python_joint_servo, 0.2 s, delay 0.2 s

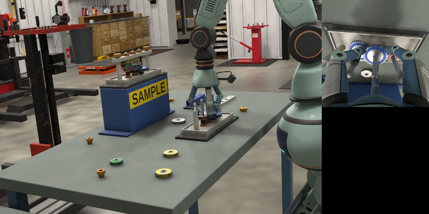R joints 12 12 139 5 21 -57, 292 -67 56, 0 0 -100, 76 65 0, 49, tips 0 -33 146, 29 16 146, -27 16 146. Torso joints 272. Base. Camera 262 1411 438, 12 -96 -23, -99 -11 -8
arm.servo_j([0.211, 0.212, 2.422, 0.079, 0.368, -0.992])
arm.gripper.move(0.049)
arm.move_thumb(0.000, -0.033, 0.146)
arm.move_index(0.029, 0.016, 0.146)
arm.move_middle(-0.027, 0.016, 0.146)
torso.move(0.272)
base.move(0.000, 0.000, 0.000)

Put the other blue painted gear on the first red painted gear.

arm.servo_j([0.211, 0.199, 2.421, 0.076, 0.382, -0.988])
arm.gripper.move(0.036)
arm.move_thumb(0.000, -0.034, 0.146)
arm.move_index(0.030, 0.016, 0.146)
arm.move_middle(-0.028, 0.016, 0.146)
